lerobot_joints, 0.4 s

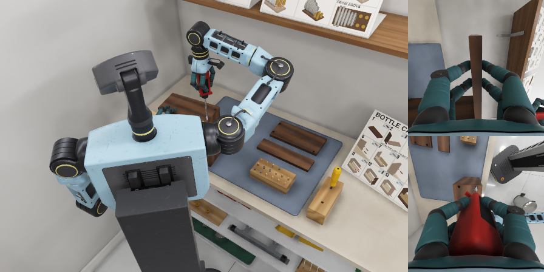R joints 104 51 -82 106 104 -106 -88, 442 -203 466, -1 -1 -100, -82 57 0, 16, tips 19 -16 129, 19 16 130, -19 18 130, -19 -19 130. L joints 4 6 -35 94 -133 1 -42, 542 -54 277, 81 -59 4, -5 0 100, 8, tips 19 12 130, 19 -12 130, -19 -11 129, -19 14 130. Torso joints 924. Base. Camera -658 -131 1291, 71 -3 -71, -12 -99 -8
{"right_j1.pos": 103.8, "right_j2.pos": 50.9, "right_j3.pos": -82.4, "right_j4.pos": 105.6, "right_j5.pos": 103.6, "right_j6.pos": -105.5, "right_j7.pos": -88.0, "right_grip.pos": 15, "right_thumb_x.pos": 18.5, "right_thumb_y.pos": -16.4, "right_thumb_z.pos": 129.4, "right_index_x.pos": 18.6, "right_index_y.pos": 16.0, "right_index_z.pos": 129.7, "right_middle_x.pos": -18.6, "right_middle_y.pos": 18.0, "right_middle_z.pos": 129.6, "right_ring_x.pos": -18.6, "right_ring_y.pos": -18.5, "right_ring_z.pos": 129.6, "left_j1.pos": 3.6, "left_j2.pos": 6.3, "left_j3.pos": -35.1, "left_j4.pos": 94.1, "left_j5.pos": -132.7, "left_j6.pos": 1.3, "left_j7.pos": -41.5, "left_grip.pos": 8, "left_thumb_x.pos": 18.9, "left_thumb_y.pos": 12.4, "left_thumb_z.pos": 130.3, "left_index_x.pos": 18.6, "left_index_y.pos": -12.3, "left_index_z.pos": 130.2, "left_middle_x.pos": -18.6, "left_middle_y.pos": -10.8, "left_middle_z.pos": 129.5, "left_ring_x.pos": -18.6, "left_ring_y.pos": 13.8, "left_ring_z.pos": 129.9, "t1.pos": 923.9, "forward.pos": 0.0, "left.pos": 0.0, "turn_left.pos": 0.0}

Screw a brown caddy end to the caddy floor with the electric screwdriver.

{"right_j1.pos": 103.5, "right_j2.pos": 51.0, "right_j3.pos": -82.5, "right_j4.pos": 105.9, "right_j5.pos": 103.4, "right_j6.pos": -105.2, "right_j7.pos": -87.9, "right_grip.pos": 1, "right_thumb_x.pos": 17.5, "right_thumb_y.pos": 11.5, "right_thumb_z.pos": 114.5, "right_index_x.pos": 22.6, "right_index_y.pos": -25.0, "right_index_z.pos": 100.7, "right_middle_x.pos": -15.6, "right_middle_y.pos": -28.0, "right_middle_z.pos": 90.6, "right_ring_x.pos": -15.6, "right_ring_y.pos": 27.5, "right_ring_z.pos": 89.6, "left_j1.pos": 3.7, "left_j2.pos": 6.5, "left_j3.pos": -35.3, "left_j4.pos": 93.9, "left_j5.pos": -133.0, "left_j6.pos": 1.0, "left_j7.pos": -41.9, "left_grip.pos": 0, "left_thumb_x.pos": 18.6, "left_thumb_y.pos": -16.8, "left_thumb_z.pos": 113.2, "left_index_x.pos": 18.6, "left_index_y.pos": 31.8, "left_index_z.pos": 91.2, "left_middle_x.pos": -18.6, "left_middle_y.pos": 30.2, "left_middle_z.pos": 96.5, "left_ring_x.pos": -18.6, "left_ring_y.pos": -32.5, "left_ring_z.pos": 86.9, "t1.pos": 923.9, "forward.pos": 0.0, "left.pos": 0.1, "turn_left.pos": 0.0}
